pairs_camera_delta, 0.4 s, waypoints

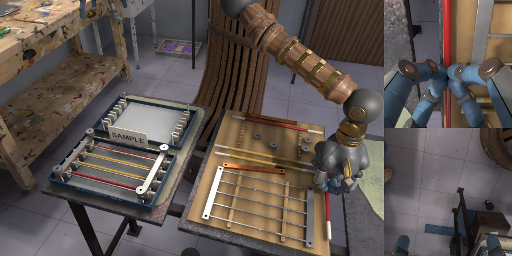R -416 -562 1414, 1 76 65, 63 50 -59, 195, tips 0 -110 179, 109 0 179, 0 109 179, -109 0 179. L 390 165 859, 1 76 65, -88 32 -36, 5, tips 0 12 176, 12 -2 176, 2 -12 176, -12 2 175. Camera 730, -1 -76 -65

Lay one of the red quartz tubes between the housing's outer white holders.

R: position x=+0 y=+0 z=+0 | L: position x=-10 y=-43 z=-24 rotation rx=+0.0 ry=+1.2 rz=+1.0 grip=-5 thumb thumb_x=+0 thumb_y=-12 thumb_z=-8 index index_x=-20 index_y=+5 index_z=-13 middle middle_x=-3 middle_y=+18 middle_z=-11 ring ring_x=+17 ring_y=-4 ring_z=-11
